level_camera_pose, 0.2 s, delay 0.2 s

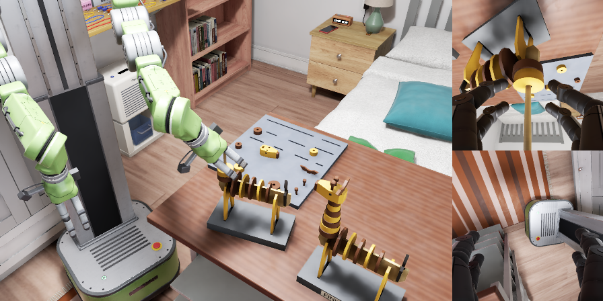R -443 762 732, -14 97 18, -61 -23 76, 126, tips 18 -74 147, 18 74 147, -18 74 147, -18 -74 147. L -10 655 782, 45 82 35, -61 0 79, 53, tips 18 35 146, 18 -34 146, -18 -35 147, -18 35 147. Base. Camera 855, -2 62 79, 100 3 0
R389691433486597518439477576126t500500500i500500500m500500500r500500500 L498664446545582535439500579053t500500500i500500500m500500500r500500500 B500500500

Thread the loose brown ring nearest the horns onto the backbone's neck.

Rr500500501 L498657446545582534439500580054m500501499
